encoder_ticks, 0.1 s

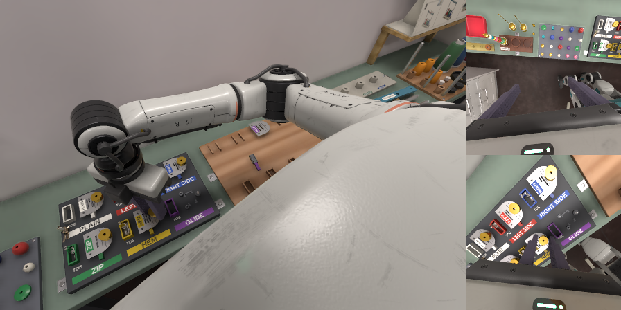R joints 65 23 -76 104 -112 99 138, 404 -60 33, 0 0 -100, -88 -48 0, 30. L joints -1 120 14 105 122 -94 20, 357 421 304, 0 0 -100, 0 -100 0, 128. Torso joints 358. Base. Head -42 52. Camera 126 -50 510, 46 -41 -79, -67 -74 0
2783,2311,1189,3233,779,3175,3613,30,2042,3410,2211,3243,3439,979,2279,128,358,0,0,2048,1569,2641

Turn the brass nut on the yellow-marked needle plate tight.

2814,2317,1153,3233,803,3148,3282,30,2042,3410,2211,3243,3439,979,2279,128,358,0,0,2048,1569,2641
